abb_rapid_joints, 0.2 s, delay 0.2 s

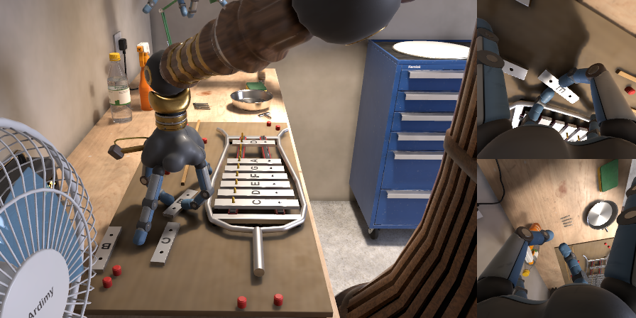R joints 64 81 -81 78 79 -96 -110, 729 -570 310, 0 0 -100, -54 84 0, 23, tips 0 -21 179, 146 0 158, 0 21 179, -144 0 159. L joints 40 72 -113 90 71 -68 -145, 671 181 19, 0 0 -100, 93 -37 0, 18, tips 0 19 163, 137 0 165, 0 -19 163, -141 0 162. Torso joints 525. Base. Camera 534 932 499, 1 -90 -44, -100 -1 0
T_ROB_R: MoveAbsJ [63.9,80.9,-81.4,78.1,79.3,-96.1,-110.0], vmax, fine, tool0;
T_ROB_R: g_MoveTo 22.5;
T_ROB_R: Set_thumb [0.0,-21.3,179.0];
T_ROB_R: Set_index [146.0,0.0,157.6];
T_ROB_R: Set_middle [0.1,20.8,178.6];
T_ROB_R: Set_ring [-144.1,0.0,159.3];
T_ROB_L: MoveAbsJ [39.8,71.9,-112.6,89.7,70.5,-68.2,-144.6], vmax, fine, tool0;
T_ROB_L: g_MoveTo 18.4;
T_ROB_L: Set_thumb [0.0,18.6,162.6];
T_ROB_L: Set_index [137.4,0.0,164.9];
T_ROB_L: Set_middle [0.4,-19.4,162.5];
T_ROB_L: Set_ring [-141.2,0.0,161.6];
Set_torso [524.9];
Set_base [0.0,0.0,0.0];

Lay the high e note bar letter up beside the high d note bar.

T_ROB_R: Set_thumb [0.0,-21.1,178.9];
T_ROB_R: Set_index [146.0,0.0,157.7];
T_ROB_R: Set_middle [0.1,21.0,178.6];
T_ROB_R: Set_ring [-146.4,0.0,157.7];
T_ROB_L: MoveAbsJ [39.9,74.0,-111.0,94.6,71.3,-70.9,-135.1], vmax, fine, tool0;
T_ROB_L: g_MoveTo 3.4;
T_ROB_L: Set_thumb [0.0,12.5,158.7];
T_ROB_L: Set_index [140.4,0.0,162.9];
T_ROB_L: Set_middle [-0.6,-10.4,156.6];
T_ROB_L: Set_ring [-134.3,0.0,166.9];
Set_base [0.0,-0.1,0.0];
